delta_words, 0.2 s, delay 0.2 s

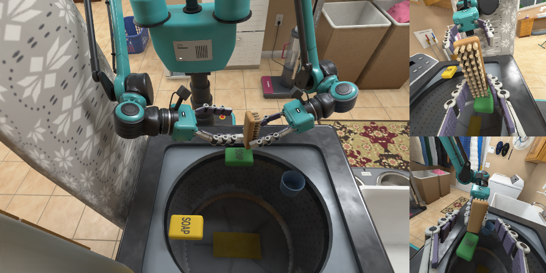R 40 436 379, 92 34 20, 21 0 -98, 84. L 105 509 392, -92 34 -20, -21 0 98, 43. Camera 629, -6 79 61, 100 7 0

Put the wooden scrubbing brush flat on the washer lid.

R right 12 down 5 away 3 L left 1 close 11
